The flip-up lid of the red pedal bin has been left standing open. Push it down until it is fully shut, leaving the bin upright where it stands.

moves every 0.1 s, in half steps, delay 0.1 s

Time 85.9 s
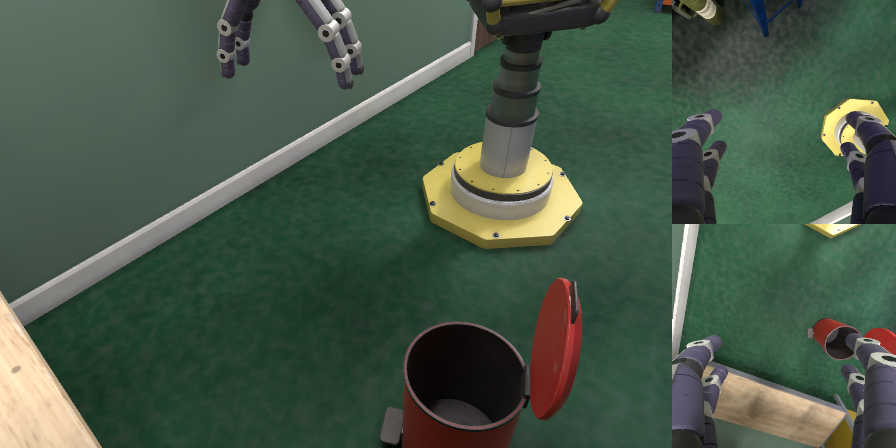C541 R471593465500600500594500465202t529383735i529616735m471616735r471384735e461498582 L802613557500600500400500492202t529617735i529383734m471383734r471617734e842555666

hold
R513508490498500498500e487514495
R536520478494498497500e475530489
R556534463490496497500e480528482
R571540456487496495500
R581542450485496494500
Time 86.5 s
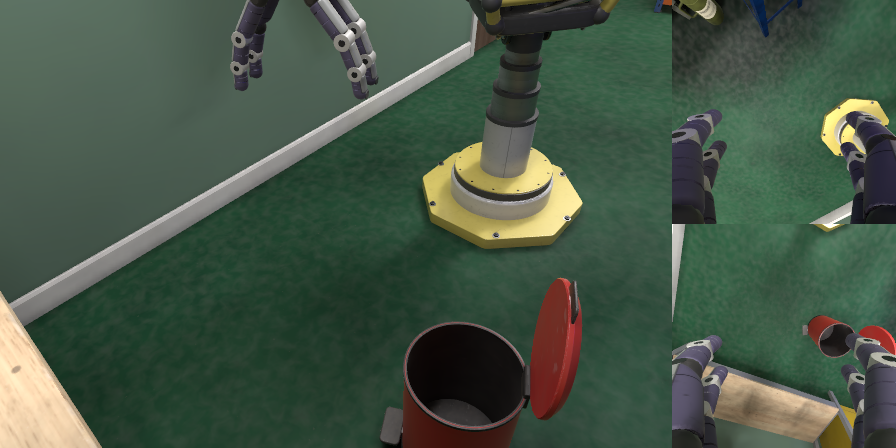C541 R479598460501600495594497467202t529383735i529616735m471616735r471384735e458502580 L802613557500600500400500492202t529617735i529383734m471383734r471617734e842555666

R583546448483496494500
R582548446481496492500
R581544448481496492500
R580544446481494492500e497520470
R582548446483494492500e482540464
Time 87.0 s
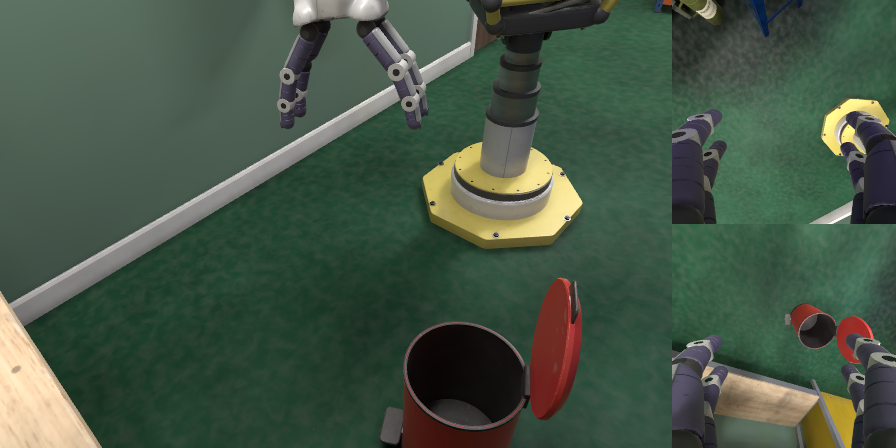C541 R501610445505598483595490471202t529383735i529616735m471616735r471384735e462502571 L802613557500600500400500492202t529617735i529383734m471383734r471617734e842555665

R580548446483496490500e485538461
R580548446481496490500e500524462
R582546444481496490500
R580548444481494492500e515518456
R578552445483494492500e504536451
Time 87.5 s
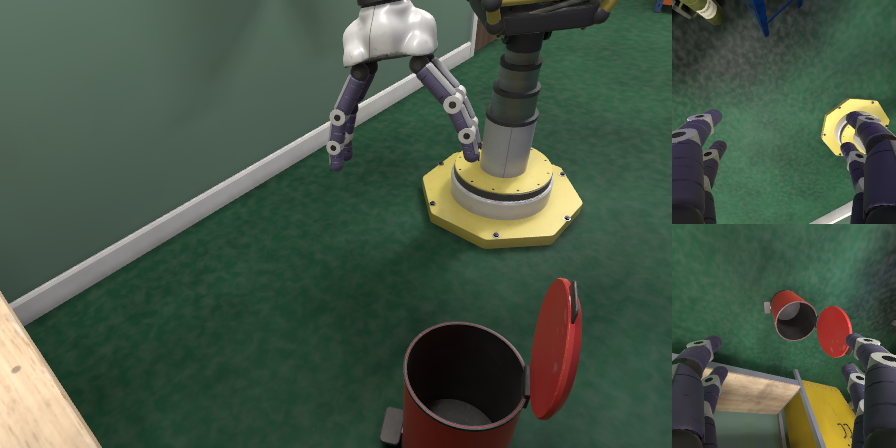C541 R520621432511595472595482476202t529383735i529616735m471616735r471384735e464507559 L802613557500600500400500492202t529617735i529383734m471383734r471617734e842555665

R576550445483496492500e504536451
R576552443483496492500e514530448
R576550443483496492500e514536446
R576554443483496492500e515544442
R572558441485496492500e513550442
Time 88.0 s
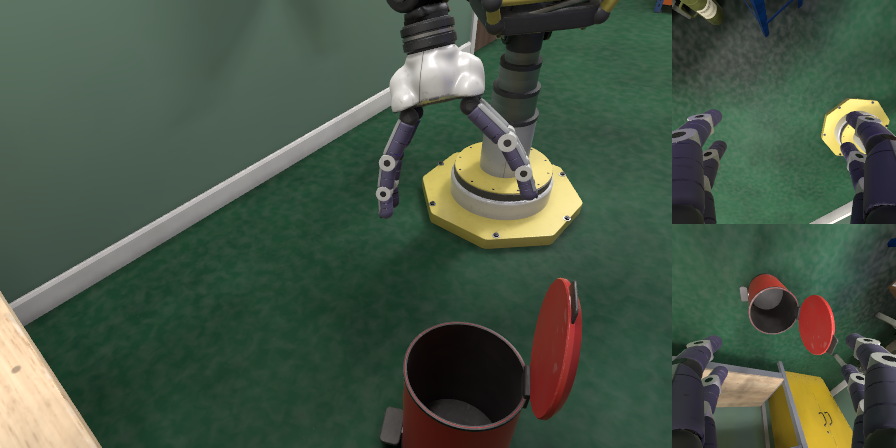C541 R542636415516590460595475482202t529383735i529616735m471616735r471384735e470514543 L802613557500600500400500492202t529617735i529383734m471383734r471617734e842555665

R572558441485496492500e519550439
R568558440485496494500e519556441
R566562440485496494500e531550440
R562566441487496495500e545540440
R559566439489498495500e541550441
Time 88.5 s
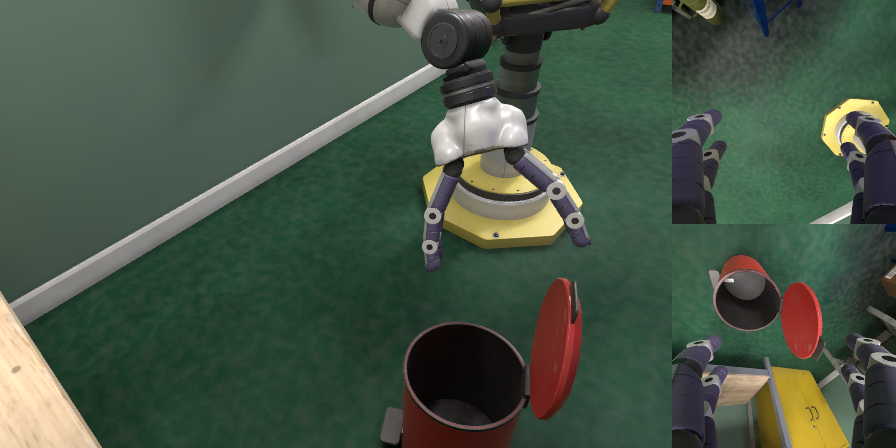C541 R560651399521585452594470488202t529383735i529616735m471616735r471384735e477528526 L802613557500600500400500492202t529617735i529383734m471383734r471617734e842555665

R553572439492498497500e539564439
R543578441492500497500e542562443
R536578444e540562449
R525570451e527566459
R513564458e511568471
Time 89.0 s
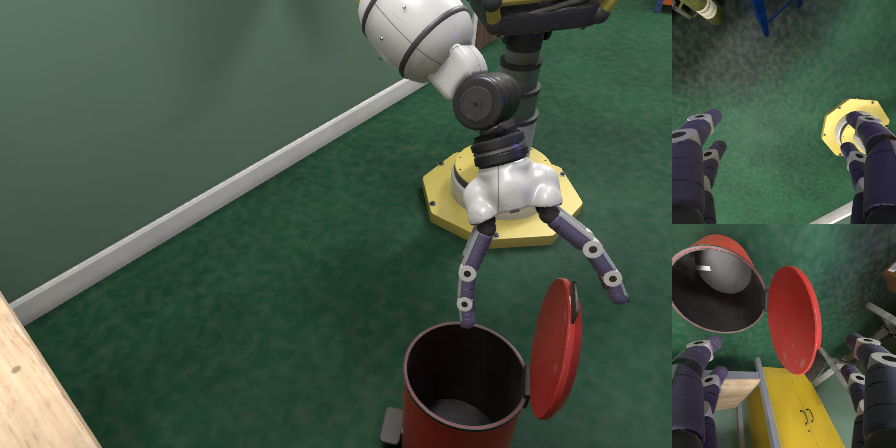C541 R572670384523583449594468490202t529383735i529616735m471616735r471384735e488543510 L802613558500600500400500492202t529617735i529383734m471383734r471617734e842555665

R505542471
R500518486
hold
R498498500
hold
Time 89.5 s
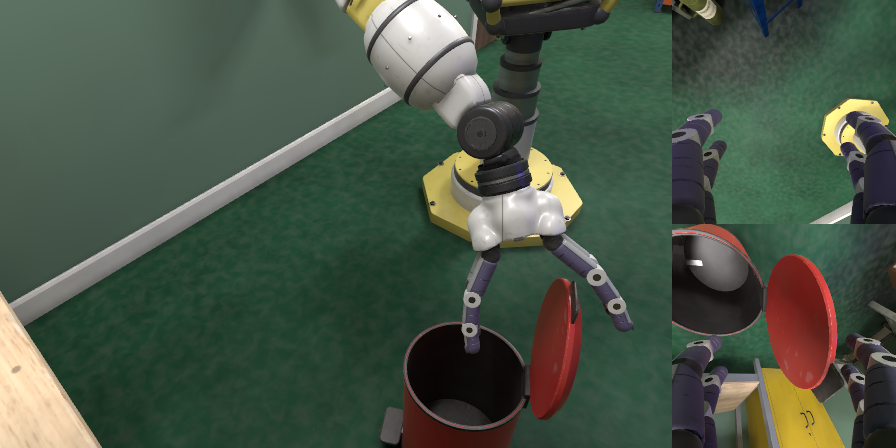C541 R573677379523582448594467490202t529383735i529616735m471616735r471384735e491553506 L802613557500600500400500492202t529617735i529383734m471383734r471617734e842555666

R487500506
R465500512
R448498518
R446496518502500502500
R446490518503502506500e464494522
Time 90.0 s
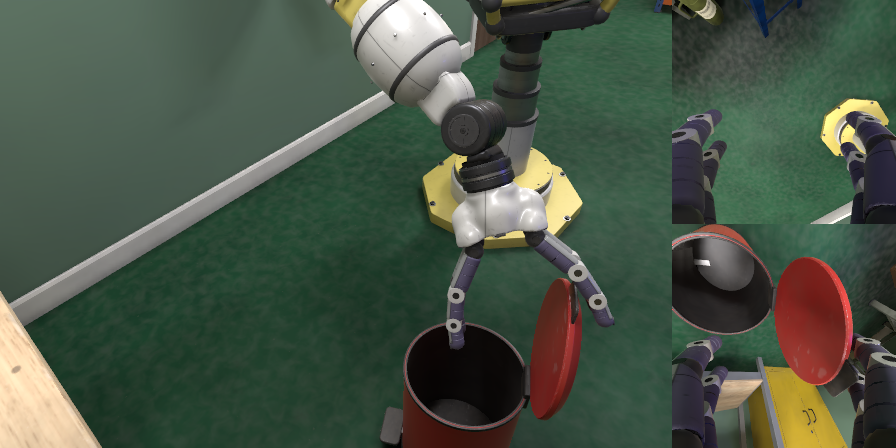C541 R567677381523582447594467490202t529383735i529616735m471616735r471384735e486552509 L802613557500600500400500492202t529617735i529383734m471383734r471617734e842555666

R444482519503504510500e474482521
R434478522503508512500e480470522
R423478527506510515500e481464526
R409484531508510519500e481468526
R403492531508510521500e485470524
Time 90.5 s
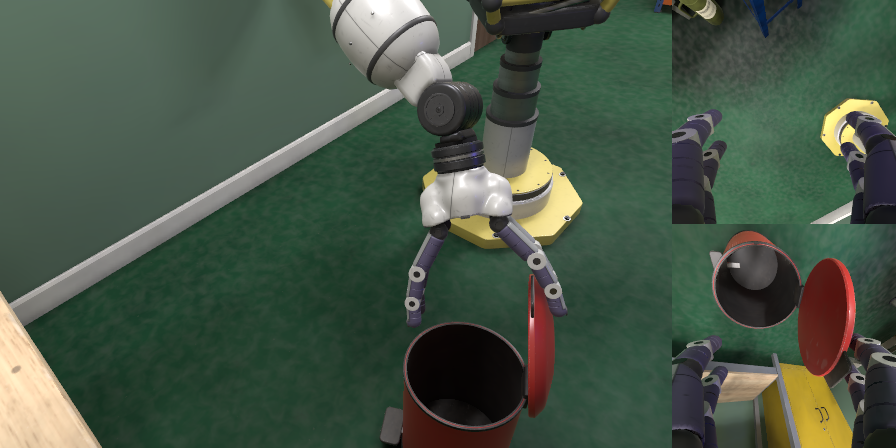C541 R547672388512585448596477484202t529383735i529617734m471617735r471384735e478546515 L802613557500600500400500492202t529617735i529383734m471383734r471617734e842555666

R403506531508512521500e492474517
R405520531509514523500e505480506
R409538531507514523500e506492499
R419554528506510519500e498512496
R420570525506508513500e474546499
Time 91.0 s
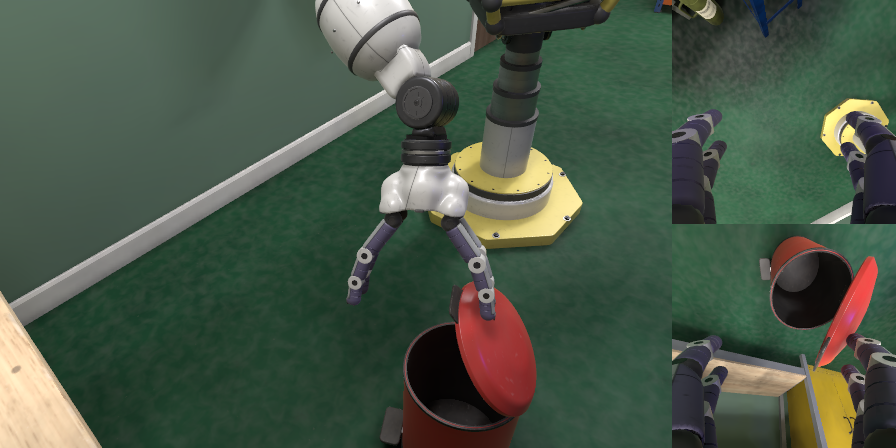C541 R522677396492588453596495474202t529383735i529617734m471617735r471383735e475541520 L802613557500600500400500492202t529617735i529383734m471383734r471617734e842555666

R430580520e464554504
R442588517e472552501
R451590516e480548498
R463586512
R475574507
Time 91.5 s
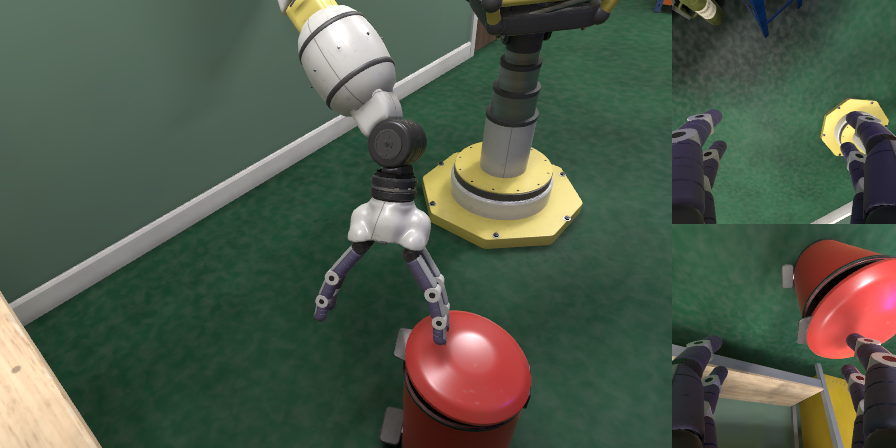C541 R506699402487589456596500472202t529383735i529617734m471617735r471383735e468553520 L802613557500600500400500492202t529617735i529383734m471383734r471617734e842555666

R486556504
R494544503
R498528500
hold
hold
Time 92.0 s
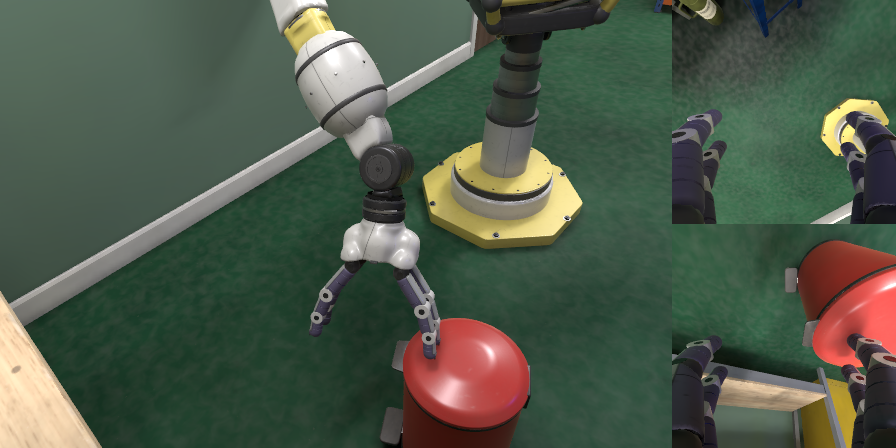C541 R503710402489588455596498472202t529383735i529618734m471617735r471383735e467560519 L802613558500600500400500492202t529617735i529383734m471383734r471617734e842555666

R500506500i500498501
hold
R500488502
R501462506i500498501
R506430513
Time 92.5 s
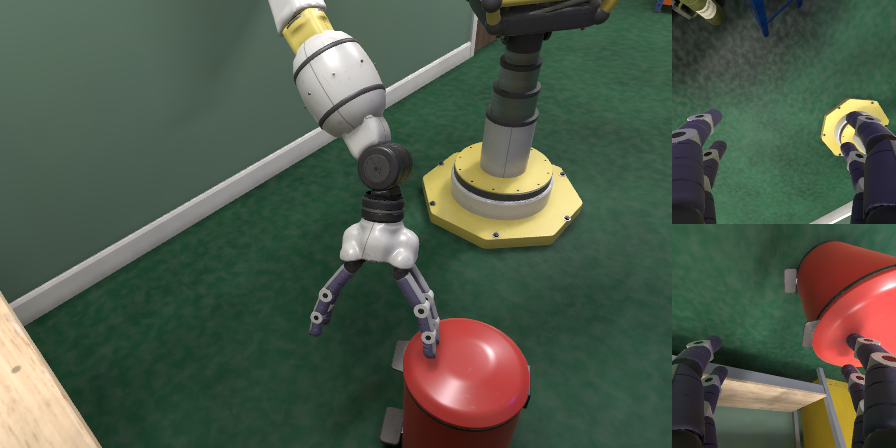C541 R503709403488589455596498472202t529383735i529617735m471617735r471383735e466560519 L802613557500600500400500492202t529617735i529383734m471383734r471617734e842555666

R511412525500500504500i500501500
R512410537
R513416547
R514428551
R513444545
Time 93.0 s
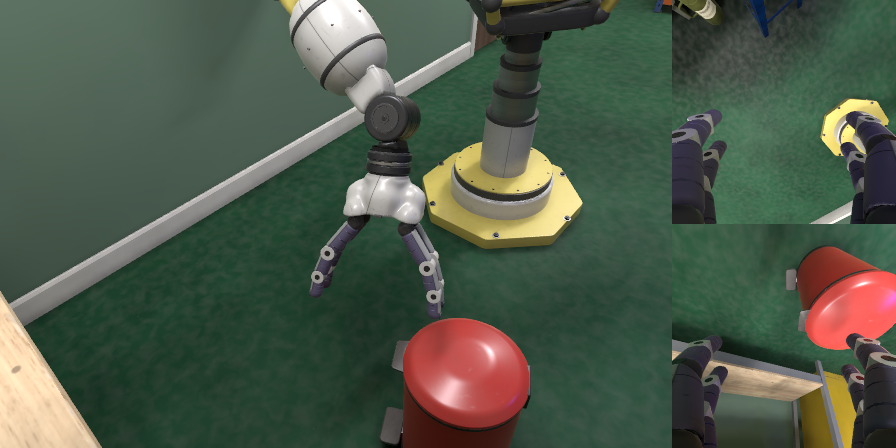C541 R506687412487588454596500472202t529383735i529617735m471617735r471383735e461548529 L802613557500600500400500492202t529617735i529383734m471383734r471617734e842555666

R509468529i500499500
hold
hold
R500502500
hold
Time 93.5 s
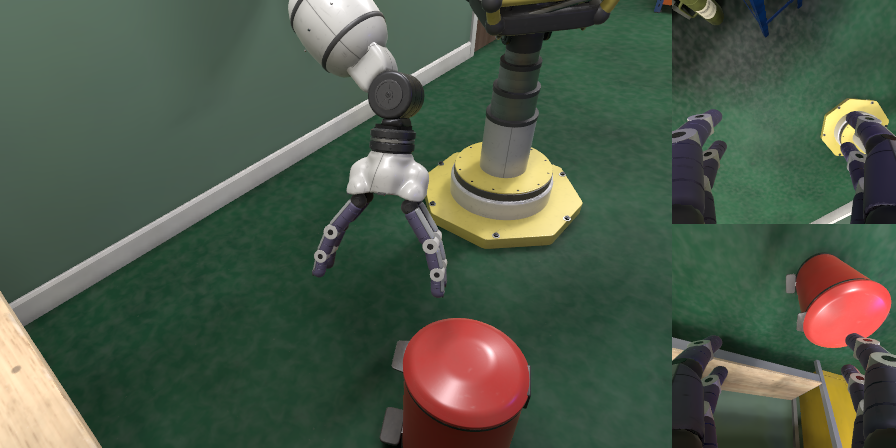C541 R507681417487588455596500472202t529383735i529616735m471617735r471383735e458544534 L802613557500600500400500492202t529617735i529383734m471383734r471617734e842555666

hold
hold
hold
hold
hold
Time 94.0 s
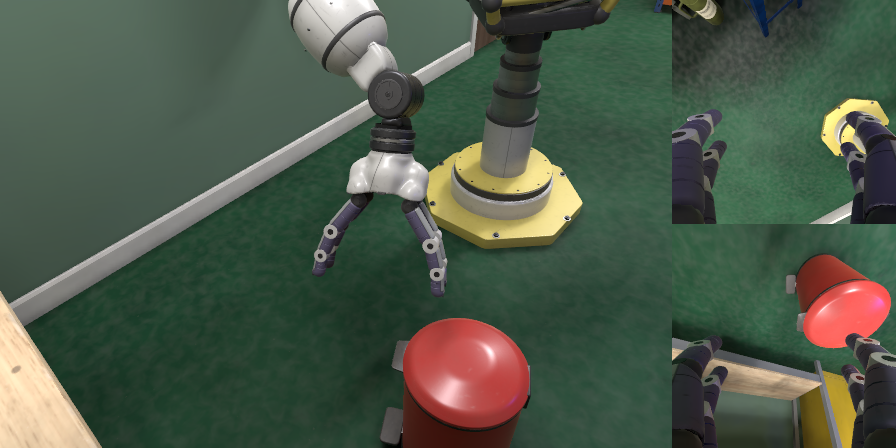C541 R507681417487588455596500472202t529383735i529616735m471617735r471383735e458544534 L802613557500600500400500492202t529617735i529383734m471383734r471617734e842555666

hold
hold
hold
hold
hold
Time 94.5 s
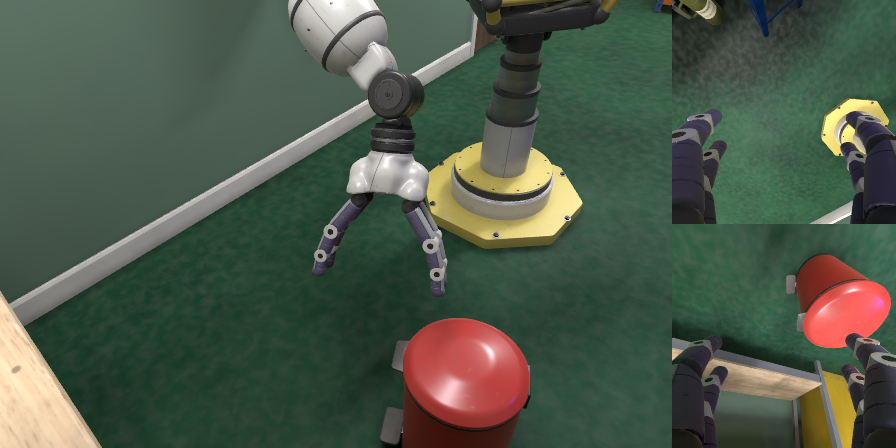C541 R507681417487588455596500472202t529383735i529616735m471617735r471383735e458544534 L802613557500600500400500492202t529617735i529383734m471383734r471617734e842555666

done
